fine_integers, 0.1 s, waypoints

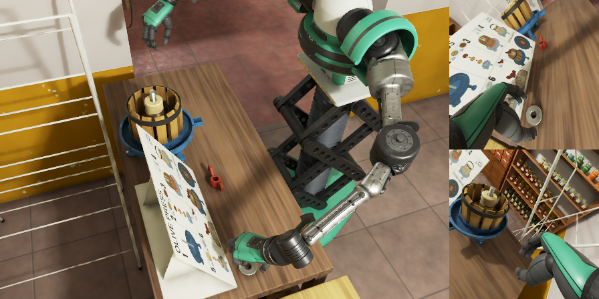R 540 -239 233, 0 1 -100, 94 34 0, 26, tips 15 26 124, 24 67 125, 6 67 125, -10 40 66, -21 39 60. L 506 500 50, 1 -1 -100, -56 83 -2, 62, tips 15 -8 124, 23 -85 126, 6 -85 126, -10 -40 66, -21 -39 60. Base. Camera 759 940 1018, -25 -63 -74, -94 34 2
53956,-23895,23293,-18025,-25667,-85,2595,1491,2635,12444,2353,6738,12530,577,6722,12495,-961,4041,6580,-2131,3858,5976,50602,49968,5024,-9114,29951,-211,6212,1494,-799,12441,2337,-8506,12550,620,-8517,12557,-951,-3990,6572,-2093,-3939,5959,0,0,0

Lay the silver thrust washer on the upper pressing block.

53904,-23912,23324,-18026,-25667,-85,2492,1505,2587,12441,2348,6709,12523,577,6692,12442,-976,4079,6497,-2082,3857,5896,50776,49903,4020,-9115,29949,-213,6159,1523,-817,12439,2428,-8440,12551,615,-8442,12559,-955,-3981,6570,-2132,-3872,5866,-12,25,0
